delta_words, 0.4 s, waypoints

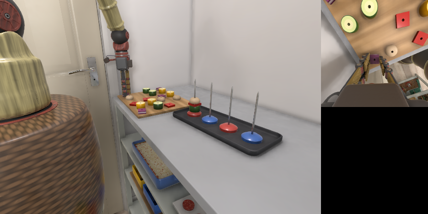R -193 240 941, 0 100 0, 3 0 -100, 30. Camera 279, -1 33 94, 100 3 0

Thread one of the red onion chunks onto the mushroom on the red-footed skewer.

R right 40 up 65 near 34 ccw 3 close 3
